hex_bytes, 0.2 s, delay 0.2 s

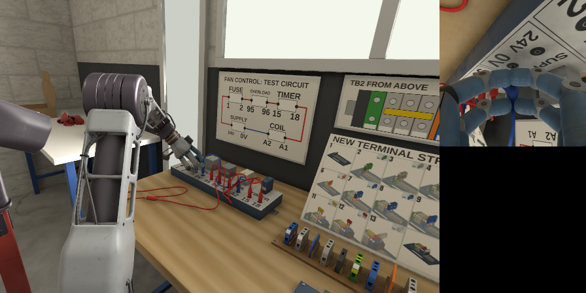R -58 374 824, 68 74 -1, 2 -1 100, 0, tips 18 -6 131, 18 3 131, -18 9 130, -18 -10 130. Base. Camera 1246, 2 32 95, 100 -5 0

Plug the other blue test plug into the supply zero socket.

8357FE85F800800800FFF8088017F38008008008008008008008008007FF801803
